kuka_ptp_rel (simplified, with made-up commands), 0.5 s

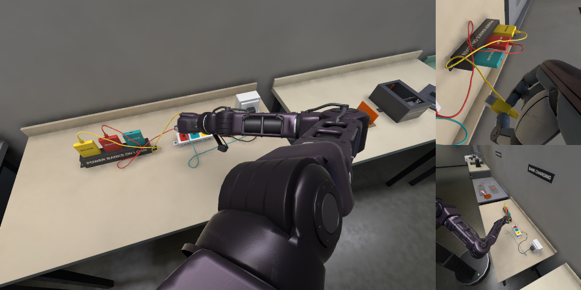R joints -42 62 19 113 16 -19 -11, 408 -439 196, 54 -55 -64, 75 66 7, 4, tips 16 26 90, 15 49 91, 6 38 52, -8 36 47, -19 36 43. Torso joints 805. Base. Head -61 53. Camera 85 -69 718, 29 -53 -80, -88 -48 0

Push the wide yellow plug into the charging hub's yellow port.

PTP_REL {A1 9.64, A2 -2.98, A3 -9.85, A4 -21.36, A5 -8.42, A6 19.94, A7 -7.83}
GRIP(0.0)
